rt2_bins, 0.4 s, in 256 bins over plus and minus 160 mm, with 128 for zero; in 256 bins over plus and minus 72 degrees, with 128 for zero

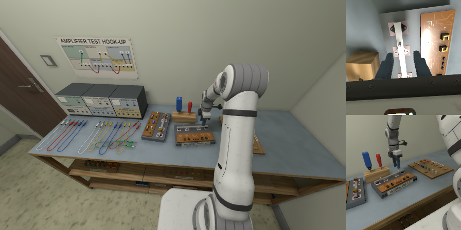R 599 -8 107, 0 0 -100, -99 -13 0, 38. Base. Camera 6 157 717, 73 6 -68, 9 -100 0

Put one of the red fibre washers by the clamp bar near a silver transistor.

0 133 56 128 129 128 125 166 128 128 128
